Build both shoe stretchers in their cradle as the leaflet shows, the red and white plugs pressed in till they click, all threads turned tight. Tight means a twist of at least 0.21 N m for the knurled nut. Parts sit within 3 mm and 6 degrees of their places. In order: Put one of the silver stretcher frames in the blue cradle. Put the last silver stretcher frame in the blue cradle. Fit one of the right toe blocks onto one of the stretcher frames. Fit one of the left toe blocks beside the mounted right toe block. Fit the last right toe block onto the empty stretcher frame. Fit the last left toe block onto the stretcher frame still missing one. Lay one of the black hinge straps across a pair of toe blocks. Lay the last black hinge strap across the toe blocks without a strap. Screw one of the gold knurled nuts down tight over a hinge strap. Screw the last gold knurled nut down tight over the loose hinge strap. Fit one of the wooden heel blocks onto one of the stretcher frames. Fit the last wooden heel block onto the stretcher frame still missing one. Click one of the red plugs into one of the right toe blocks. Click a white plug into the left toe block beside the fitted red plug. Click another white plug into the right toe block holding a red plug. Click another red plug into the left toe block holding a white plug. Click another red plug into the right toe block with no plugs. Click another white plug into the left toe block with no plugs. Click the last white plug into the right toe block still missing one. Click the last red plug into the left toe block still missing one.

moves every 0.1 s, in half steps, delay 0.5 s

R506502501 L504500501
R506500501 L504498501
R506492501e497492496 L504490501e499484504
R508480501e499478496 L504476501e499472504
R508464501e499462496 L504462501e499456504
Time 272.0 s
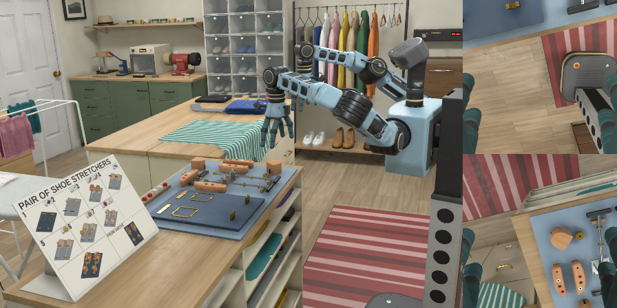C518 R570605724500600500441500419112t519434631i519566631m481566631r481434631e642577734 L534616642500600500559500581111t519566631i519434631m481434631r481566631e586581589

R508450501e495456491 L504448501e501444506
R506436501e490456485 L504434501e501436508
R506434499e488452484 L504432499e501432508
R506438499e491448489 L504436499e501434506
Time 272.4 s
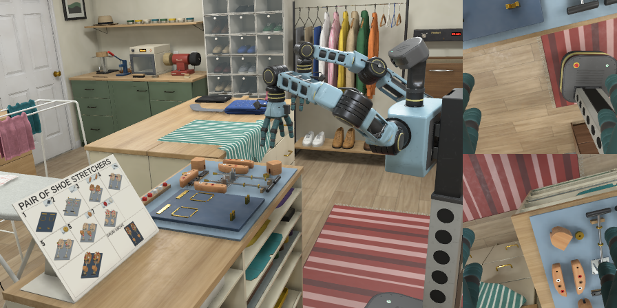C518 R570603725500600500441500419112t519434631i519566631m481566631r481434631e642575734 L534613642500600500559500581111t519566631i519434631m481434631r481566631e586580589

R506442501e495446493 L504440499e499436504
R508440501e495444493 L504438501e499434506
R508440501e495444493 L504438501e499434506
R508444501e497442496 L504442501e499436504
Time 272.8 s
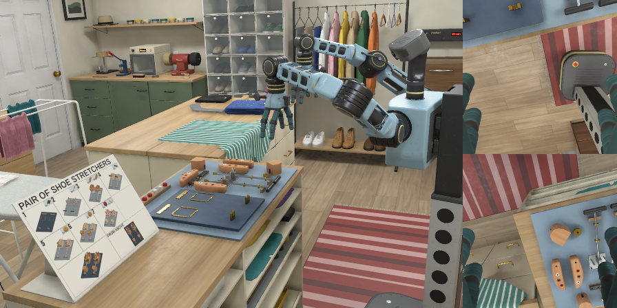C518 R570593724500600500441500419112t519434631i519566631m481566631r481434631e641568733 L534604642500600500559500581111t519566631i519434631m481434631r481566631e586571589

R508446501e499442496 L504444501e499436504
R506446501e497444496 L504444501e499438504
R506442501e495444493 L504440501e499436504
R506440501e495444493 L504438501e499434504
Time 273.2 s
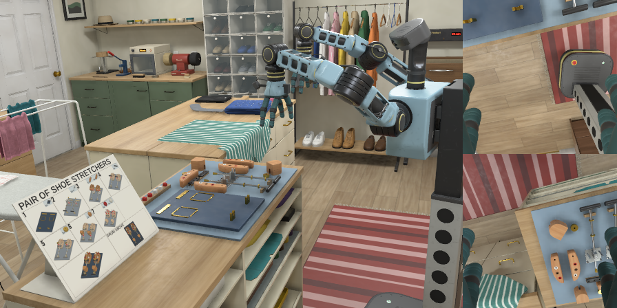C518 R570584725500600500441500419112t519434631i519566631m481566631r481434631e641559733 L534595642500600500559500581111t519566631i519434631m481434631r481566631e586562589

R508442501e497440494 L504440501e499432504
R508442499e499440494 L504440501e501434504
R508442501e499442496 L504440501e501434504
R508444501e498440498 L504442499e499436504
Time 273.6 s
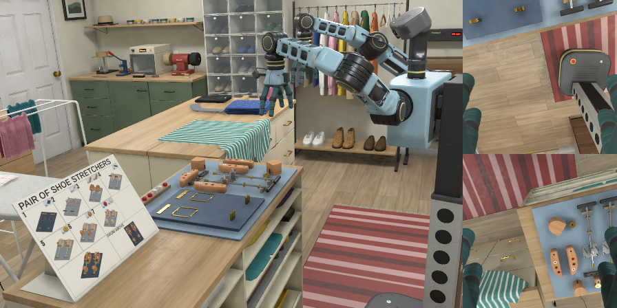C518 R570574725500600500441500419112t519434631i519566631m481566631r481434631e641549733 L534585642500600500559500581111t519566631i519434631m481434631r481566631e586553589

R508452501e502438502 L504450499e500438502
R508464501e504446503 L504462501e498450500
R508478501e500466500 L504476501e500466502
hold
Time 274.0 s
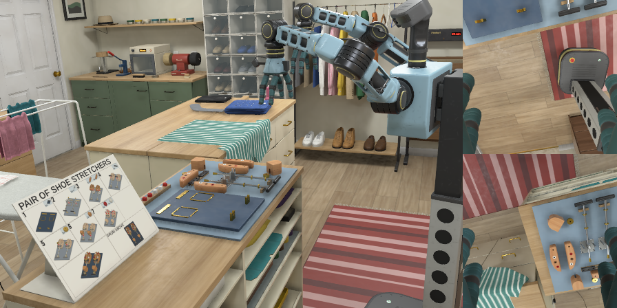C518 R570566724500600500441500419112t519434631i519566631m481566631r481434631e641540733 L534576642500600500559500581111t519566631i519434631m481434631r481566631e586543589

hold
hold
hold
hold
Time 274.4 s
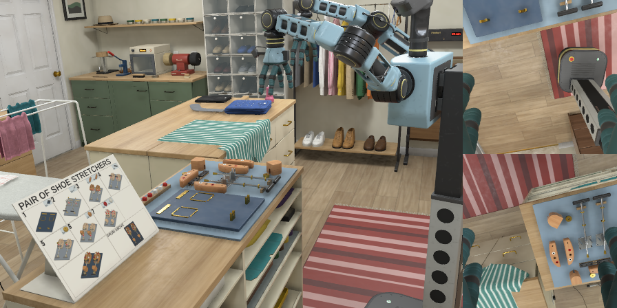C518 R570559725500600500441500419112t519434631i519566631m481566631r481434631e642530734 L534570642500600500559500581111t519566631i519434631m481434631r481566631e586535589

B500501499
B500504493
B501510483
B502516471
B503523460
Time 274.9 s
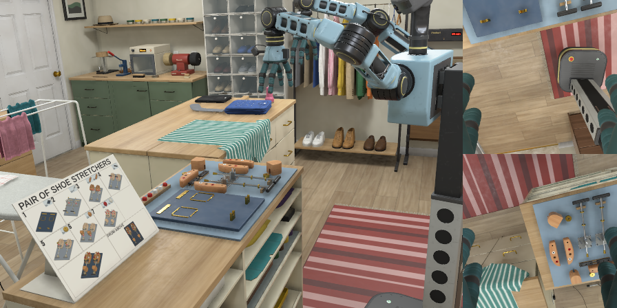C518 R570558725500600500441500419112t519434631i519566631m481566631r481434631e642530734 L534569642500600500559500581111t519566631i519434631m481434631r481566631e586535589

B504529450
B505534441
B506538434
B507541428
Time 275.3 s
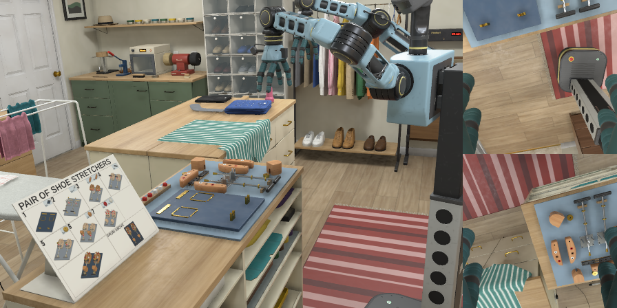C518 R571558727500600500436500423112t519434631i519566631m481566631r481434631e642530732 L530569647500600500564500577111t519566631i519434631m481434631r481566631e580535590

B507544423
B507545419
B508546417
B508547418
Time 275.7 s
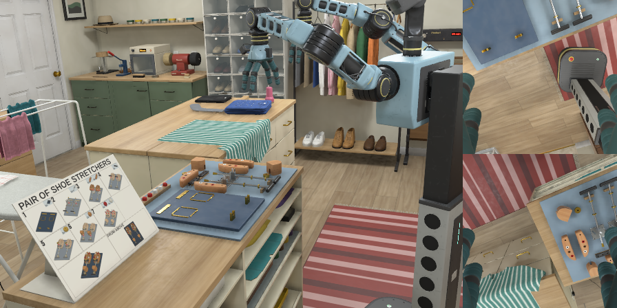C518 R571558733500600500425500433112t519434631i519566631m481566631r481434631e643530727 L519569660500600500575500567111t519566631i519434631m481434631r481566631e559535597

B508546420
B507544423
B506541428
B506537434
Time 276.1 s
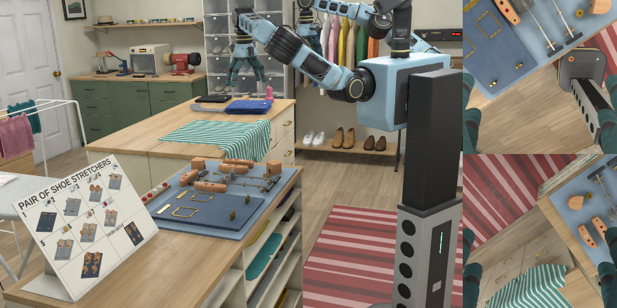C518 R576558744500600500411500455112t519434631i519566631m481566631r481434631e644530720 L506569686500600500589500545111t519566631i519434631m481434631r481566631e532535613

B505532441
R516508516 B504527451
B503522461
R499498480 B502516472
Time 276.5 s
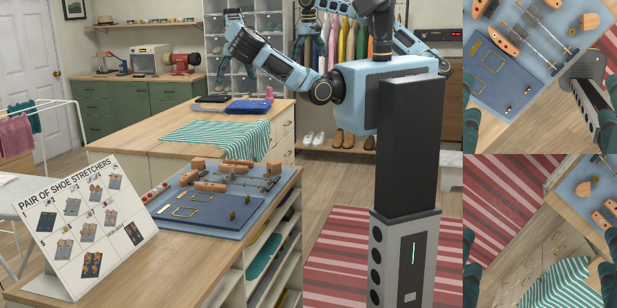C518 R578557746501600501404501473112t519434631i519566631m481566631r481434631e644530715 L499569703501600501596499527111t519566631i519434631m481434631r481566631e510532637

B500510483
hold
R513508508
hold
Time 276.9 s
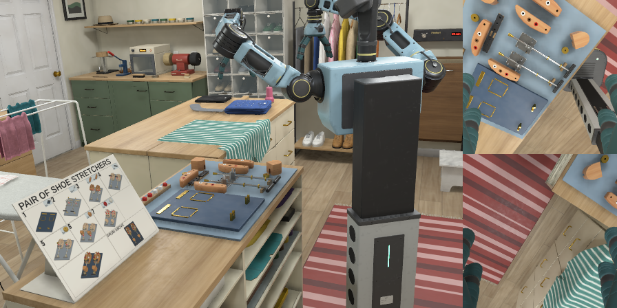C518 R586558756500600499401500489112t519434631i519566631m481566631r481434631e644530711 L501569726500600499599500511111t519566631i519434631m481434631r481566631e500531653

hold
hold
hold
hold
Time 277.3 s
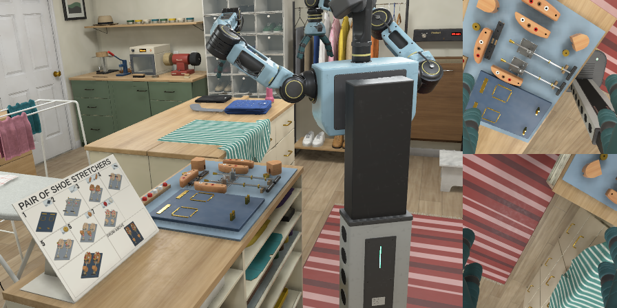C518 R586558754500600500400500491112t519434631i519566631m481566631r481434631e644530710 L500569726500600500600500509111t519566631i519434631m481434631r481566631e497531657

hold
R507504505
hold
hold
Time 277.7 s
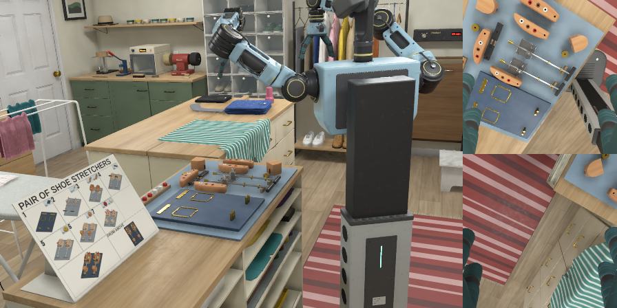C518 R586558755500600500400500491112t519434631i519566631m481566631r481434631e644530710 L501569727500600500600500509111t519566631i519434631m481434631r481566631e497532656

hold
L502520500500494500500t500498500i500503500m500503500r500498500
L502544498500484500500t500488500i500512500m500512500r500488500
L499590492500466500500t500488500i500512500m500512500r500488500
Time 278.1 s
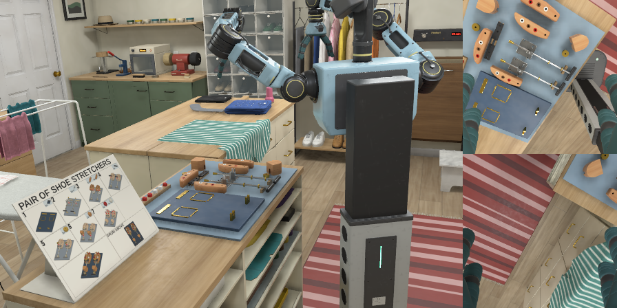C518 R586558755500600500400500491112t519434631i519566631m481566631r481434631e643530710 L501569727500600500600500509111t519566631i519434631m481434631r481566631e497532657

L496630487500448500500t500489500i500511500m500511500r500489500
L494662483500436500500t500489500i500511500m500511500r500489500e447596445
L496676481500432500500t500489500i500511500m500511500r500489500e455590444
L501682480500432500500t500489500i500511500m500511500r500489500
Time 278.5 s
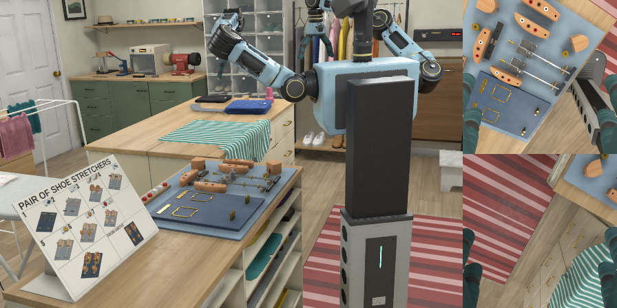C518 R586558755500600500400500491112t519434631i519566631m481566631r481434631e643530710 L501573726500600500599500513101t519558632i519441632m481441632r481559632e497533656

L503684478500432500500t500489500i500511500m500511500r500489500
L503686476500430500500t500489500i500511500m500511500r500489500e485546462
L501686474500428500500t500488500i500511500m500511500r500489500e494526471
L500686472498428500500t500488500i500512500m500512500r500488500
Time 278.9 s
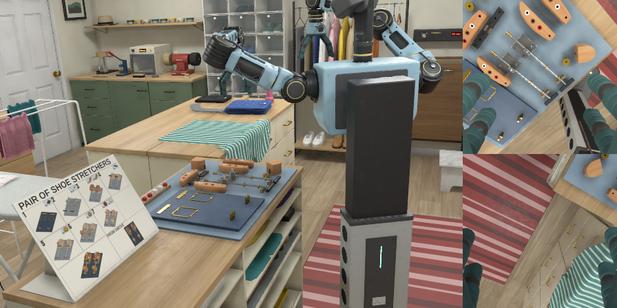C518 R586558755500600500400500491112t519434631i519566631m481566631r481434631e643530710 L499594723500600500591500541077t519546631i519452631m481452631r481548632e490543651

L498680471498432500500t500488500i500512500m500512500r500488500
L497648477498444500500t500494500i500512500m500512500r500488500
L498610484500458502500t500496499i500506499m500506499r500494499
L499574492t500496499i500504499m500504499r500496499
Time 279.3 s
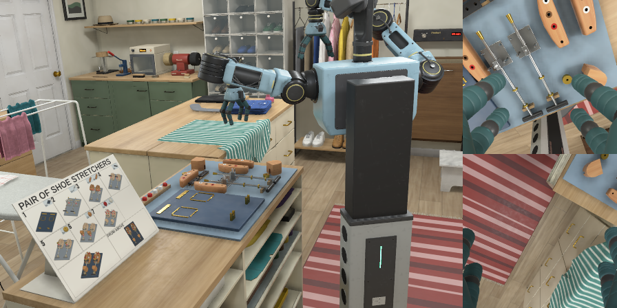C518 R586558755500600500400500491112t519434631i519566631m481566631r481434631e643530710 L498626717501600500566499575047t519530632i519467632m481467632r481534632e486554648

L502550498500488502500t500492498i500510497m500510497r500490497
L504530503t500498500i500504499m500504499r500496499
L503518504t500502501i500499501m500499501r500500501
hold
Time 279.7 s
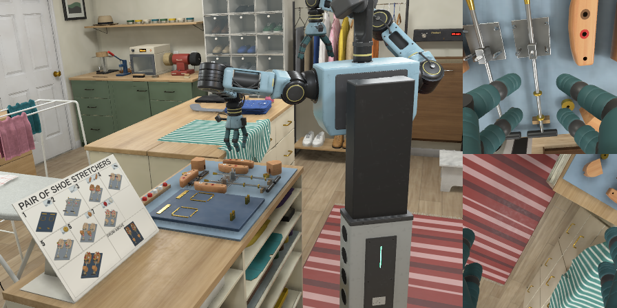C518 R586558755500600500400500491112t519434631i519566631m481566631r481434631e643530710 L498648713501600500541500591027t519521631i519478631m481478631r481522631e485561649

hold
Li500499500m500499500
Lr500501500
hold
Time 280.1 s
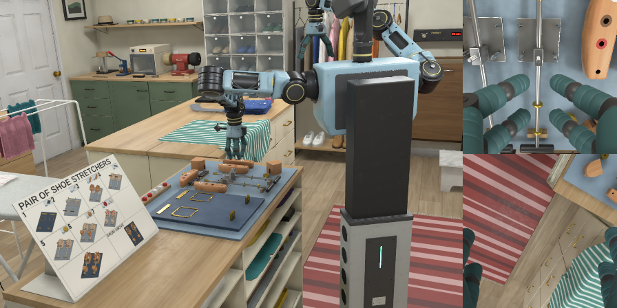C518 R586558755500600500400500491112t519434631i519566631m481566631r481434631e643530710 L497652712500600500538500593020t519519631i519482631m481482631r481518631e484563649

hold
L507504507
L509506509
L509506511
L509506509
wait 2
L516530498
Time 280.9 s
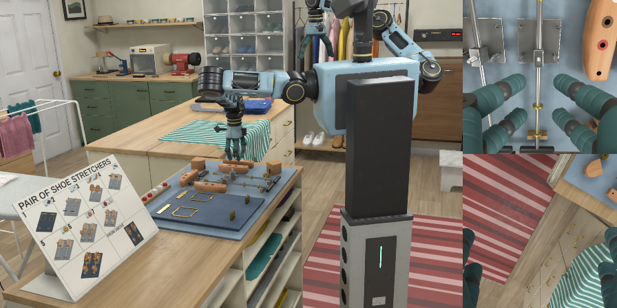C518 R586558755500600500400500491112t519434631i519566631m481566631r481434631e643530710 L497652712500600500538500593023t519520631i519480631m481480631r481520631e484563649

L527554492
L536574485498502500500
L538582485
L530584488
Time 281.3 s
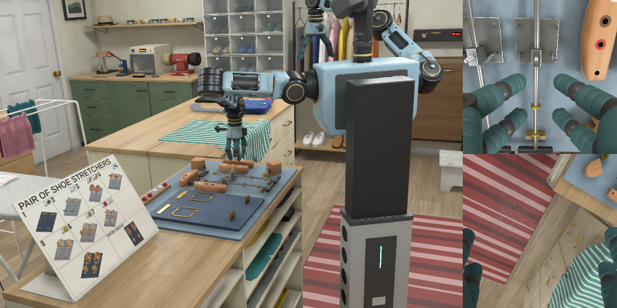C518 R586558755500600500400500491112t519434631i519566631m481566631r481434631e643530710 L498653713500600500538500593023t519520631i519480631m481480631r481520631e484564650

L519582494500502500500
L512564500
L506546503t500494500i500505500m500505500r500494500
L506526503
